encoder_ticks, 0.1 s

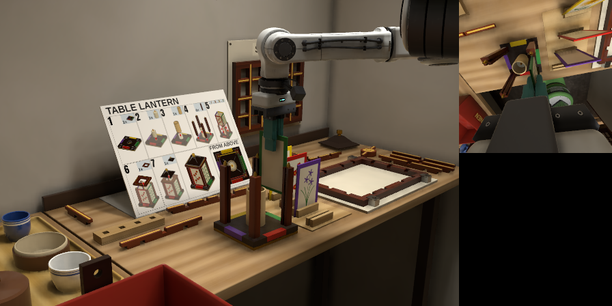R joints 110 82 -97 123 80 -89 56, 584 -376 206, 0 0 -100, -67 -75 0, 6. Torso joints 520. Base. Camera 529 757 511, 13 -95 -28, -99 -14 0
3296,2982,945,3451,2954,1037,2683,6,520,0,0,2048

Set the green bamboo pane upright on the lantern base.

3297,2946,902,3433,2900,1058,2676,0,520,0,0,2048
